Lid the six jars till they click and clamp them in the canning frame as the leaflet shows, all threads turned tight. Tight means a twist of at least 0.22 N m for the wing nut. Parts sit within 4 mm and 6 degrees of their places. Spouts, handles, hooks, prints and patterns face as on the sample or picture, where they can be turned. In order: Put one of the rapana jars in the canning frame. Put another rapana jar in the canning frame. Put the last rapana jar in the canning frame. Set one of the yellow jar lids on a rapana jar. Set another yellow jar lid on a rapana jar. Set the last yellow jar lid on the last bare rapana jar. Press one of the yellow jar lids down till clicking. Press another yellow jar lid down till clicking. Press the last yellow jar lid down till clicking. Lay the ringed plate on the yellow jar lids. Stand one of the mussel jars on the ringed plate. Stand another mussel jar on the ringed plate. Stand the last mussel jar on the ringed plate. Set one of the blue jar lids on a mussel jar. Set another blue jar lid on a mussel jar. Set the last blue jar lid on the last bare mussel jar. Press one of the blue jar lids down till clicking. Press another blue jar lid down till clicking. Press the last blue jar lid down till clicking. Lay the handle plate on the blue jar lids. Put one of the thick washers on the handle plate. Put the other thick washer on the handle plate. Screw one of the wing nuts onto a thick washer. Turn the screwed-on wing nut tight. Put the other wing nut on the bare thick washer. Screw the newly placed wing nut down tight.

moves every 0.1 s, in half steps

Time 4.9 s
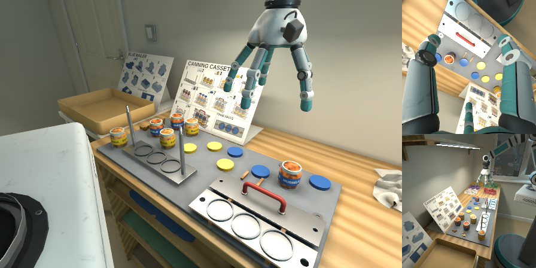C528 R536530356500600500451500587158t500410647i585472647m553573647r447573647l415472647e474422288

R500498497
Ri502499499l498499499
Ri510497495l490497495
Ri519494489l481494489
Ri518494489l482494489
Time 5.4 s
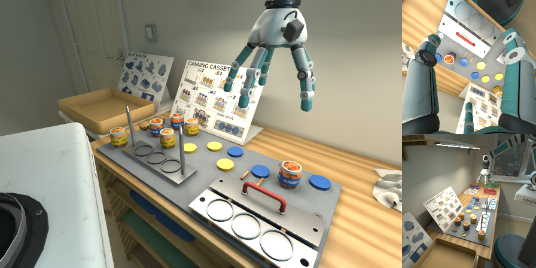C528 R536530356500600500451500587158t500410647i598468640m553573647r447573647l402468640e474422289

Ri516495489l484495489
Ri512496491l488496491
hold
hold
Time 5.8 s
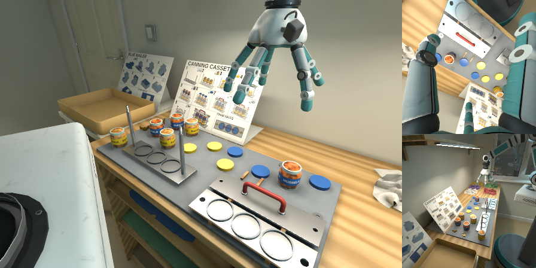C528 R536530356500600500451500587158t500410647i612463630m553573647r447573647l388463630e474422288

R497498497500502500500
R482502503500508500500t500504500m498497500r502497500
R462506507500518500500t500507500m496494500r504494500
R436510516500534500500t500510500m494492500r506492500
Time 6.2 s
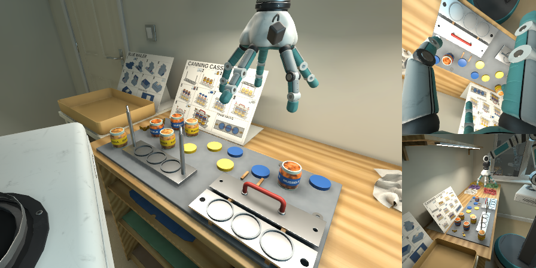C528 R530531358500600499460500592153t500415647i613463629m550568647r450568647l387463629e473422288

R413514525500546500500t500510500m494492500r506492500
R397518531501552498500t500509500m494492500r506492500
R389520532503556500500t500507500m494491500r506491500
R388520533502558501500t500505500m494491500r506491500
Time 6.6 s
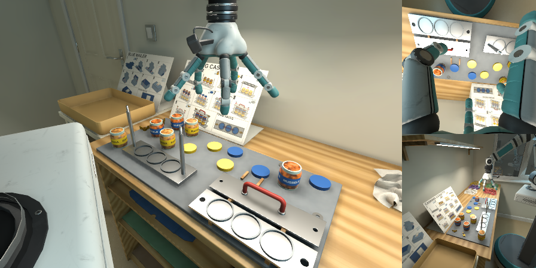C528 R507536365501600500500500600128t500427647i613463629m542558647r458558647l387463629e466420288

R389520532500560503500t500505500m494491500r506491500
R389520532502560501500t500506500m494491500r507491500
R391520533502558501500t500507500m493491500r507491500
R396518530502554501500t500508500m493491500r507491500
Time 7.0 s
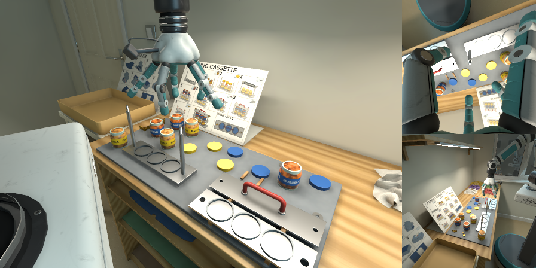C528 R483540372501600500543500590106t500434647i613463629m535547647r466547647l387463629e461420290

R409516527500548503500t500508500m493491500r507491500
R433512520500536503500t500508500m493491500r507491500
R458506512502524501500t500508500m493491500r507491500
R480502504t500509500m494491500r504494500
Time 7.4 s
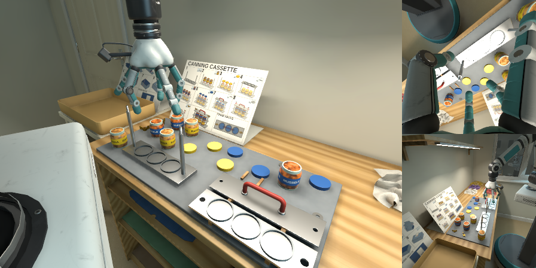C528 R470543377501600500563500577082t500444647i613463629m527537647r473537647l387463629e458421294

R493500499t500510500m497495500r503495500
Rt500510500m498497500r503496500
Rt500511500
Rt500506500
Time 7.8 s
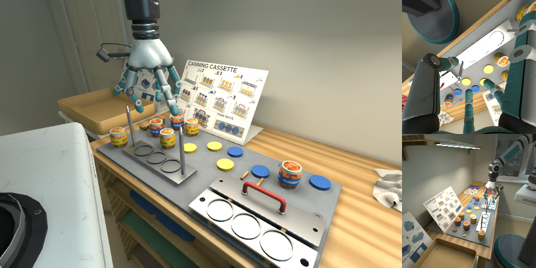C528 R470543377500600500563500578067t500457647i613463629m524533647r476533647l387463629e458421294

Rt500502499m499499499r501499499
R501498496t500502500
R501496496t500502500
Rr499501500
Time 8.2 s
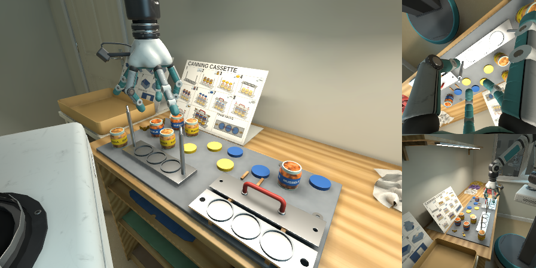C528 R470543376500600500563500578063t500459647i613463629m523532646r477532646l387463629e458421294

hold
hold
B499503500
B496510500
B492521500
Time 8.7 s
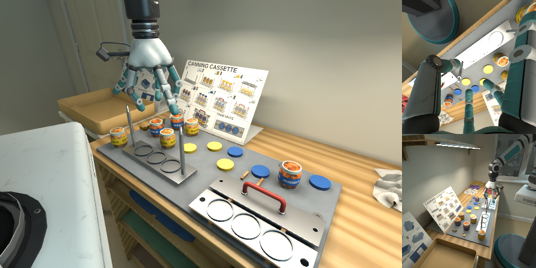C528 R469543377500600500563500578064t500460647i613463629m523532646r476533646l387463629e457421295

B488531500
B485537500
B485538500
B486535500
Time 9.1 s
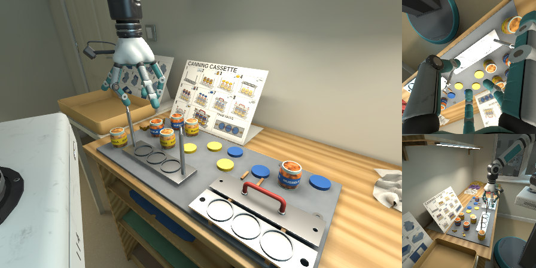C528 R456543388500600500563500578064t500460647i613463629m523532646r476533646l387463629e444421305

B489529500
B492520499
B496509500
hold
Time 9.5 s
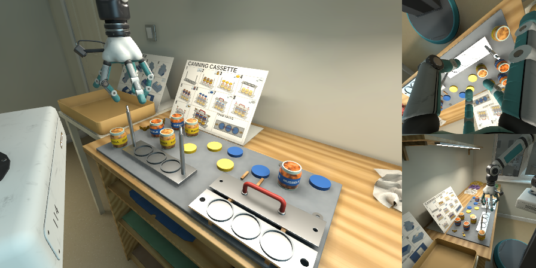C528 R448543394500600500563500578064t500460647i613463629m523532646r476533646l387463629e437421311

R504498495
hold
hold
hold
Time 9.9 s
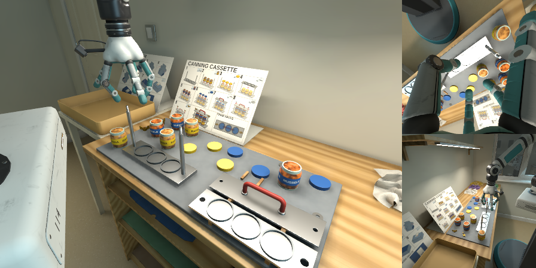C528 R449543394500600500563500578064t500460647i613463629m523532646r476533646l387463629e437421311

hold
hold
R511512509500498500500
R522528524500496500500
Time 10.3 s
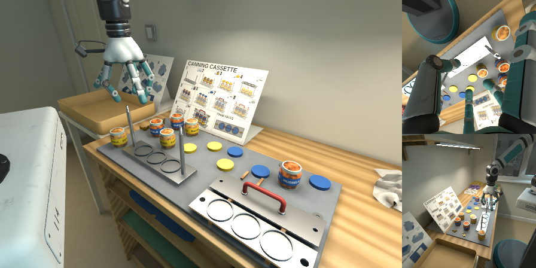C528 R449544395500600500563500578064t500460647i613463629m523532646r476533646l387463629e437422313

R536548541500494500500
R545564555500492500500
R552576560500492500500
R552582560503492500500
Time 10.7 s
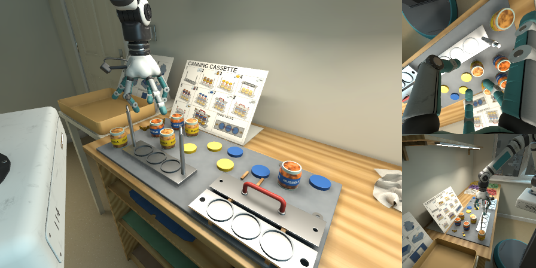C528 R458557406500600499558501581064t500460647i613463629m523532646r476533646l387463629e442430329

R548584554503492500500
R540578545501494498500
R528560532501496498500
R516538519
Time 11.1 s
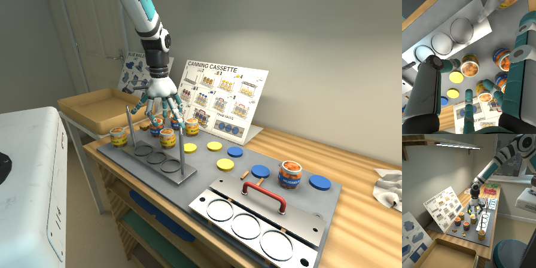C528 R467574417500600499555501584064t500460647i613463629m523532646r476533646l387463629e449442344

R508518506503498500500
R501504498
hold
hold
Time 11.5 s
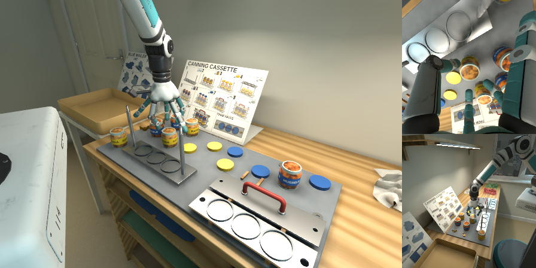C528 R468577418500600500554500584064t500460647i613463629m523532646r476533646l387463629e449444346

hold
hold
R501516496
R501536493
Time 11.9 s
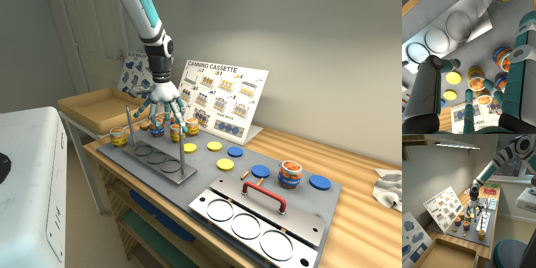C528 R468578418500600500554500584064t500460647i613463629m523532646r476533646l387463629e450444346

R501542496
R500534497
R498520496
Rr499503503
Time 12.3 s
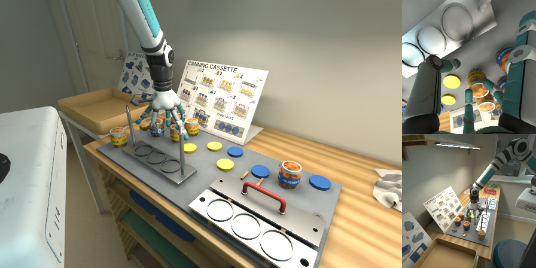C528 R469584418501600501554498584062t500460647i613463629m523532646r478530643l387463629e450447349

hold
Rr498504505
R498510493r497505505
R498496493497498503500r496506506
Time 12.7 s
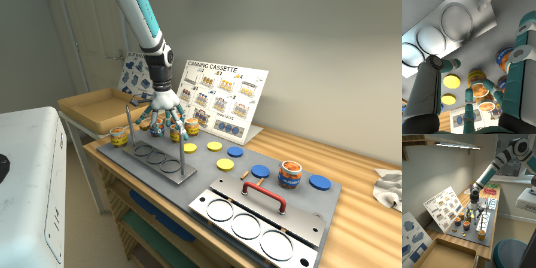C528 R469584418502600502554498584061t500460647i613463629m523532646r479529644l387463629e450447349

R498476496497494503500r495506505
R503444503497482503500r494506504
R509414508499468502500r499500500
R514398512499454502500r501498498
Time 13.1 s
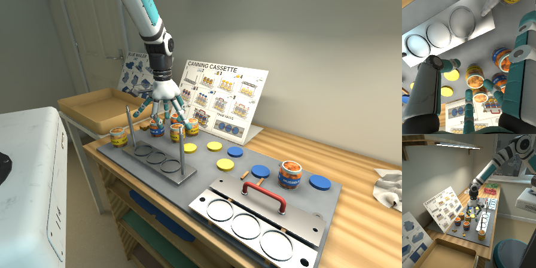C528 R470573419501600500542499591066t500460647i613463629m523532646r474535649l387463629e449442344

R515404516499444502500
R519460521500432500500r501498498
R520524525500422500500
R519562524500426500500
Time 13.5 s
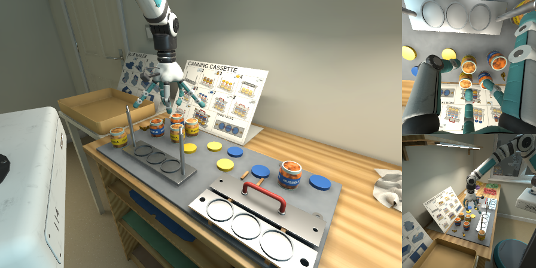C528 R474565424500600500493500600064t500460647i613463629m523532646r476532647l387463629e450442344

R517568520500438500500
R512552510500456500500
R506530505501474498500
R502512501501488498500
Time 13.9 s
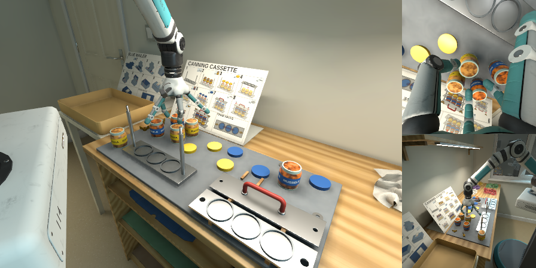C528 R477576427500600500459500591064t500460647i613463629m523532646r476532647l387463629e453450350

hold
R500498497
hold
R500500497
R500518497
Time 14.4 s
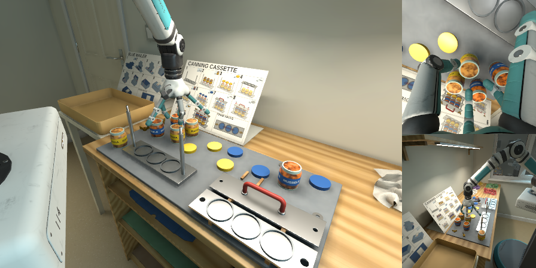C528 R477577427500600500458500591064t500460647i613463629m523532646r476532647l387463629e453451351

R500536497
R500542497
R500534497
R500518497
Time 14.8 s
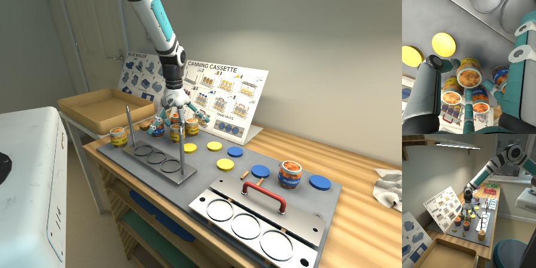C528 R477586427500600500458500591064t500460647i613463629m523532646r476532647l387463629e454455354

hold
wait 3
Rt500504500m499498501r502497500
Rt500508500m496495501r504494500
Rt500510500m495493500r506492500
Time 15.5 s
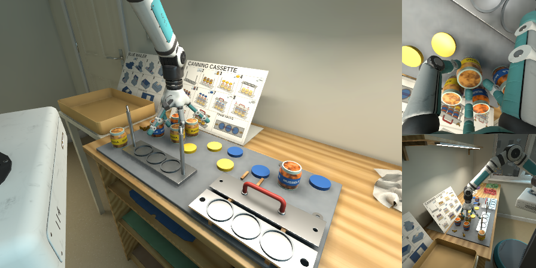C528 R477586427500600500458500591058t500463647i613463629m522531647r478530647l387463629e454455354

Rt500511500m493491500r507491500
Rt500506500m493491500r507491500
Rt500502499m499499499r501499499
Rt500505497i498501501m498497497r502497497l502501501
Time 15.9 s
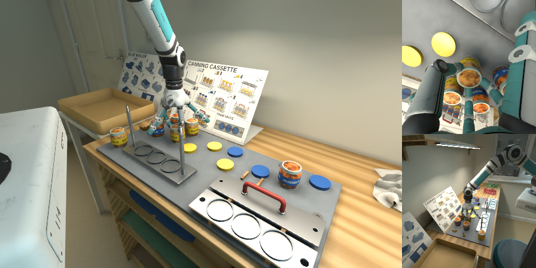C528 R477586427500600500458500591046t500469648i613463629m519525648r482524648l387463629e454455354

Rt500508496i495502505m498497497r503497497l505502505
R497490495502502501500t500508497i494502505m496495498r504495498l506502505
R495474488502508501500i494502505l506502505
R491454474501522498500i494502505l507502505
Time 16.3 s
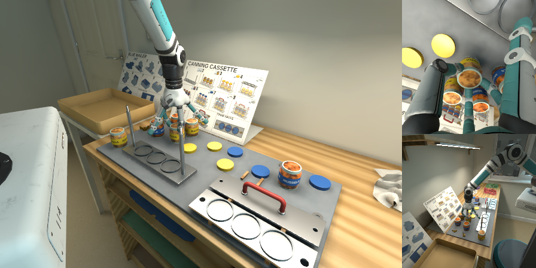C528 R476584426499600500460500592046t500470647i605466636m519526647r481525647l395466636e454453353

R481438455501540498500
R471432436500556500500i499500500
R467430422499568502500
R465430415499576502500
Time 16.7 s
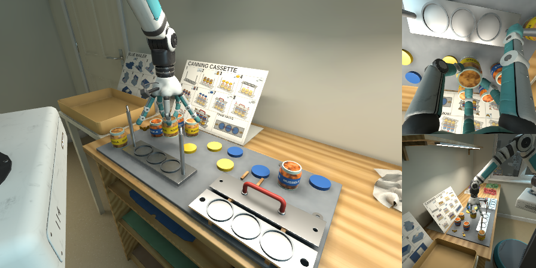C528 R471571414500600501499499600046t500470647i599468640m519526647r481525647l402468641e450439340

R465430412500580500500l496499497
R465454418498572499500
R470492430499560502500
R479536451499546502500
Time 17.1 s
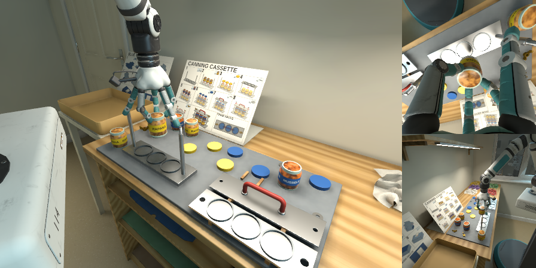C528 R464562397501600501550499586046t500470647i597468642m519526647r481525647l402468641e444428326

R489570470499530502500
R493576481499514502500
R496556489500506500500
R498530493500504500500
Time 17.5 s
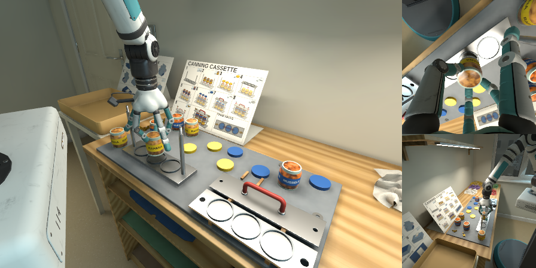C528 R462577392500600500563500578046t500470647i597468642m519526647r481525647l402468641e446432333

hold
hold
hold
hold
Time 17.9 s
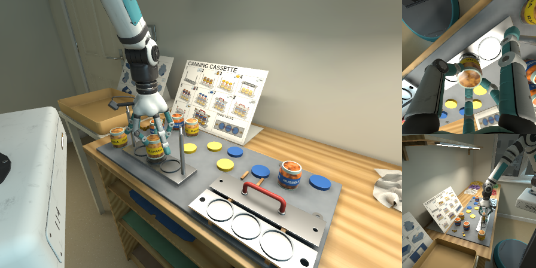C528 R462578392500600500563500577046t500470647i597468642m519526647r481525647l402468641e446433334

R500506497
R498516496
R498518496
R500514497
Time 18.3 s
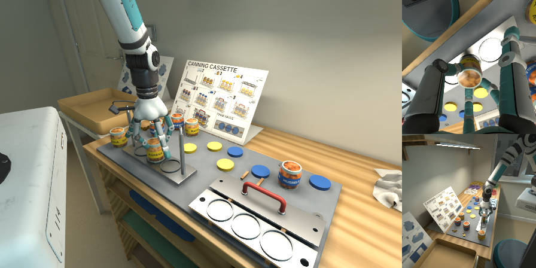C528 R462582392500600500563500577046t500470647i597468642m519526647r481525647l402468641e447435336

R500506497
R500500497
hold
Rr505495497
R498500499t500505498i504499497m497496498r504496498l497499498
Rt500502499i501500499m499499499r501499499l499500499
Rt500499500i501500500m500501500r499500500l499500500
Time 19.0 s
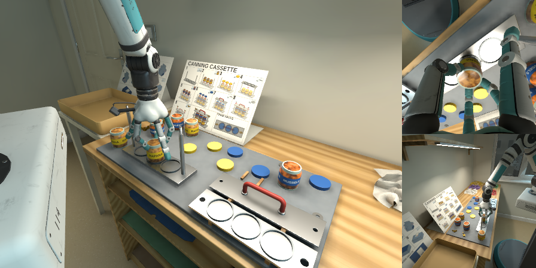C528 R462583392500600500563500577046t500470647i596469642m519526647r482525647l401468641e447435337

Rr499501500
Rt500499500m501501500
Rt500499500m501501500r499501500l499500500
Rt500497500i502499499m502503500r498503500l499500500
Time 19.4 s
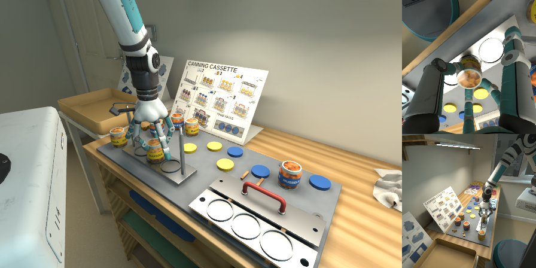C528 R462583392500600500563500577050t500468647i597468642m520527647r480526647l400468640e447435337

Rt500494500i506498495m504505500r497505500l495498496
Rt500492500i509497494m504505500r496506500l493497495
Ri509497493l492497494
Rr499502500l492497494
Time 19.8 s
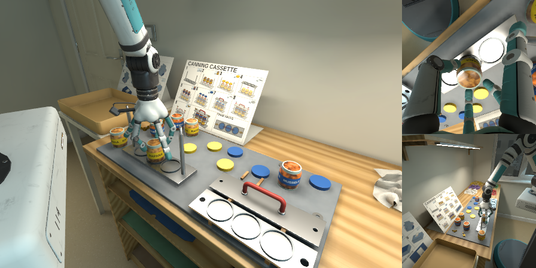C528 R462583392500600500563500577064t500460647i605466636m523532647r476532647l394465635e447435337

Ri504499497l493498494
R500494497i504499496l496499496
R494476500i504499496l496499496
R484452507
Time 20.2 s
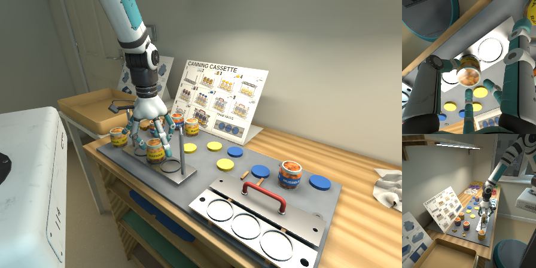C528 R461579392500600500563500577064t500460647i607465635m524533647r476532647l389464631e447434335

R465426523i507497493
R446410536501498498500
R433406545
R423410550500498500500i504499496
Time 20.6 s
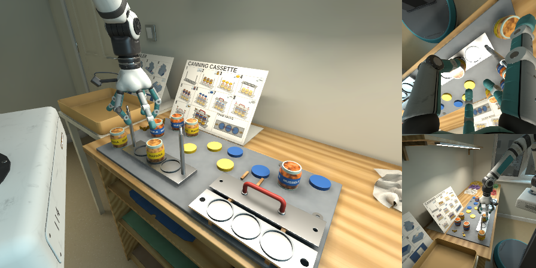C528 R449561401501600500563499578064t500460647i610464632m524533647r476532647l388464629e440428327

R414430558499496502500i504499496
R408458561
R414506558
R425550551502498501500
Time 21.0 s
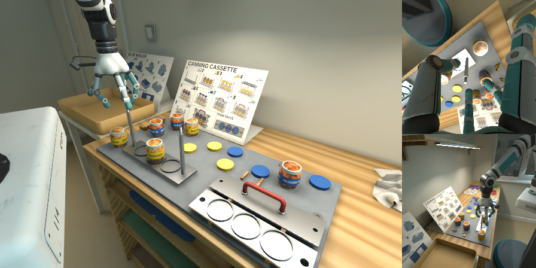C528 R430556414501600500561500579064t500460647i610464632m524533647r476532647l388464629e432430331

R443584539
R460598526502498501500
R477584515
R486556507
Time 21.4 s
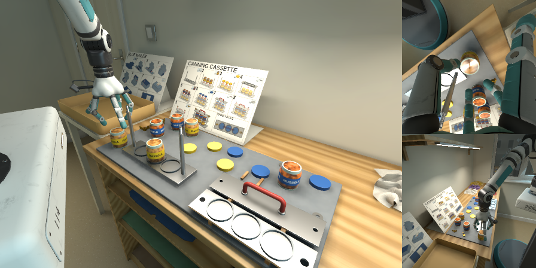C528 R422575420501600500560500580064t500460647i610464632m524533647r476532647l388464629e428441345

R493524502
R498506499
hold
hold
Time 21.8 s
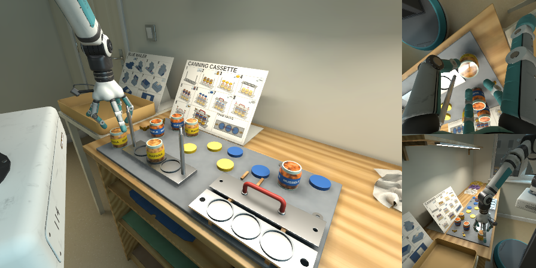C528 R421577420500600500560500580064t500460647i610464632m524533647r476532647l388464629e427443347

R500518497
R503538497
R501542498500498500500
R501534498
